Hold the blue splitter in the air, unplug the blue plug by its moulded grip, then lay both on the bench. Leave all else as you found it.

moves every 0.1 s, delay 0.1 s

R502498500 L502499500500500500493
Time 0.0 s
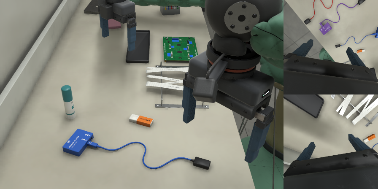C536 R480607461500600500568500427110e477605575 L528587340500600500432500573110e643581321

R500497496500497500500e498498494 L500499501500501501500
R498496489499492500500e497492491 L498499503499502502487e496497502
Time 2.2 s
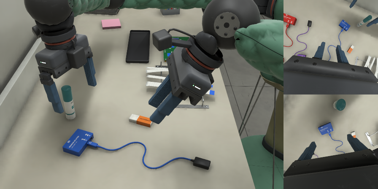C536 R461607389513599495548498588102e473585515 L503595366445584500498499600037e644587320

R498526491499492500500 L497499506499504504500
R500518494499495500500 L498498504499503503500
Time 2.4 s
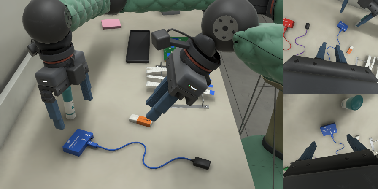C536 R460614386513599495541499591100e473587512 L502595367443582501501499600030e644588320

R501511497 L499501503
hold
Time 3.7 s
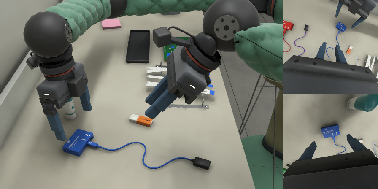C536 R460620385512599495538500592095e473590511 L501595368441581502503500600030e644588320

R499526503500500500497
R500525502
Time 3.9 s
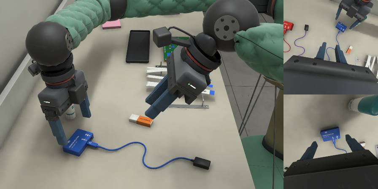C536 R459626386512599495538500592090e473593512 L501595368441581502503500600030e644588320

R501521501500501500496
R501514501
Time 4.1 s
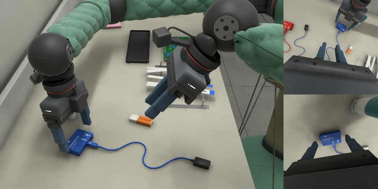C536 R459632386513599495538500592086e473596513 L501595368441581502503500600030e644588320

R501509500e501504493
R501503500e502502493
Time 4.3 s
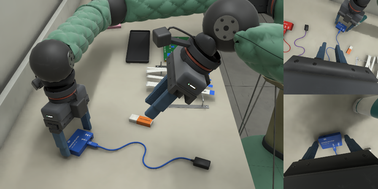C536 R459635386513599495539500592086e473598513 L501595368441581502503500600030e644588320

hold
hold
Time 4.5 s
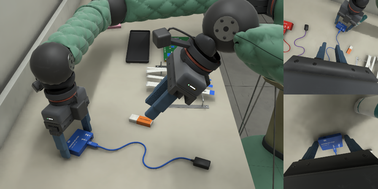C536 R459635386513599495539500592086e473598513 L501595368441581502503500600030e644589320

R501501501500500500460
R501498500500500500460
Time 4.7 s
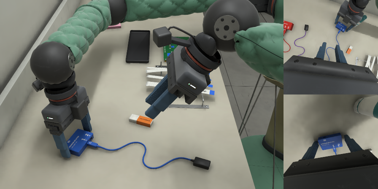C536 R459636386513599495539500592086e473598513 L501595368441581502503500600030e644588320

R501498500500500500460
R501498500500500500460
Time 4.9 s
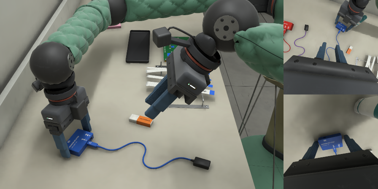C536 R459636386513599495539500592074e473598513 L501595368441581502503500600030e644588320

R501498500500500500490
R502498500500500500490
R502497500500499500490 L500498501
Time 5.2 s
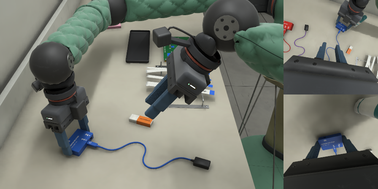C536 R459636386513599495539500592069e473598513 L501595368441581502503500600030e644588320

R501490500 L496500504
R502482500500498501500 L491503507500501500500
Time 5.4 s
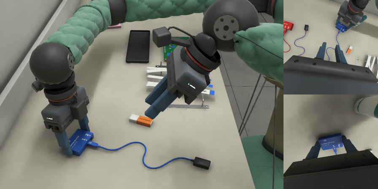C536 R459636386513599495538500592069e473598513 L501595368441581502503500600030e644588320

R505473498500494501500 L483507512
R507467495500489500500 L477509516
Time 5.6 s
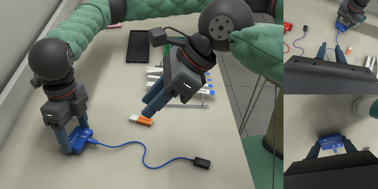C536 R459632386512599495537500593069e473597513 L499596369441581502504500600030e642588321

R509467493500486500500 L475510518
R512471491500485500500e505487478 L475510518e482507508
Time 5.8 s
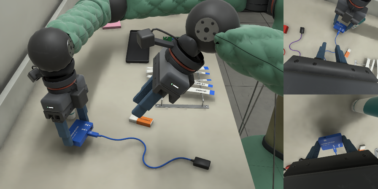C536 R460626385513599496530500595069e473594511 L494598373442581503504500600030e636589323

R512476491500487500500 L478509517500501501500e474510512
R510480493500489500500 L483506512
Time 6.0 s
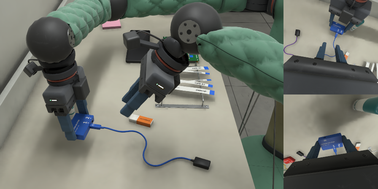C536 R462620383513599497518500598069e474591507 L488601377441581503504500600030e631589325

R508486495500491500500 L487505510
R505491497500495500500 L492502506
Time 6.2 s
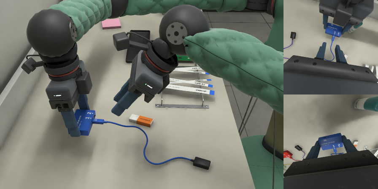C536 R464615382514599498510500600069e474588505 L484603380441581503505500600030e627591327

R504493498500497500500 L496500504
hold
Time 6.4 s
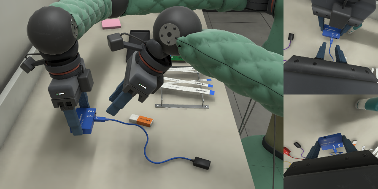C536 R465614381514599499506500600069e475587504 L481604381441581503505500600030e624591328

hold
hold
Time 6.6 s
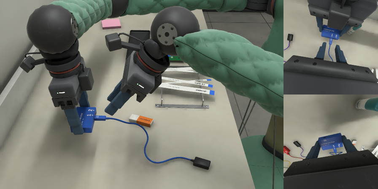C536 R465613381514599499505500600069e475587504 L481604381441581503505500600030e624591329

R501498500
hold
R502497500
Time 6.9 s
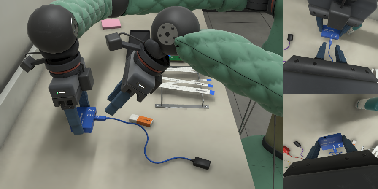C536 R465613381514599499505500600069e475587504 L481604381441581503505500600030e624591329

hold
R502497500
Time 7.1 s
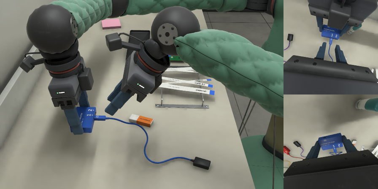C536 R465613381514599499505500600069e475587503 L481604381441581503505500600030e624591329

hold
hold
R502498500 L497504501
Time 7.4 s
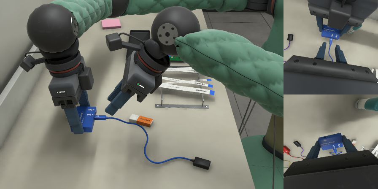C536 R465613381514599499505500600069e475587503 L481604381441581503505500600030e624591329

L493510501499500499497
L491513501
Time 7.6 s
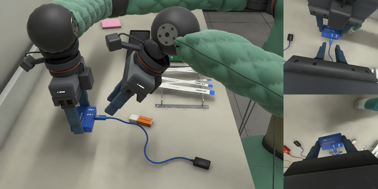C536 R465613381514599499505500600069e475587503 L480604381441581503505500600030e624591329

L491512501
L493510501500499500497
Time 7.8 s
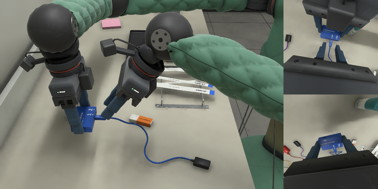C536 R465613381514599499505500600069e475587503 L478608382442582502505501600029e622592330

L496506500
L499502500
